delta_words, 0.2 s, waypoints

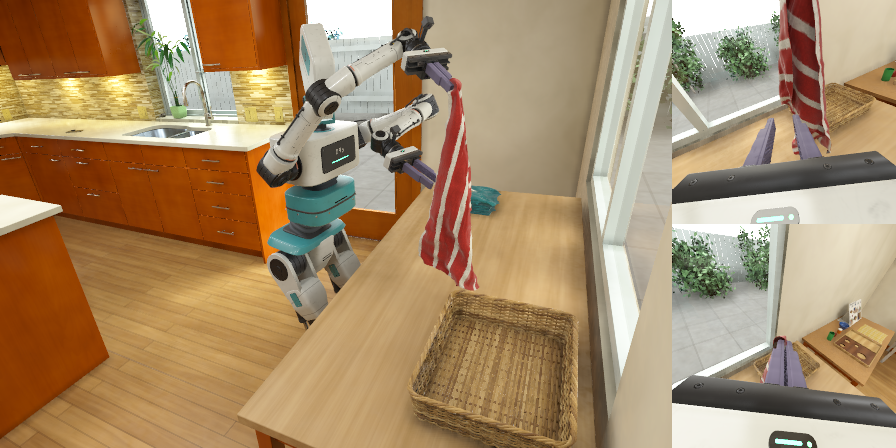R 285 151 1107, 30 41 -86, -95 0 -32, 2. L 271 446 1220, 57 36 -74, -79 0 -61, 33. Base. Camera 1558, -3 42 91, 100 8 0

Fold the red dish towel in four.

R right 0 tipaway 0 close 2 L left 8 up 1 near 20 tipnear 2 ccw 4 tipright 1 B500500500
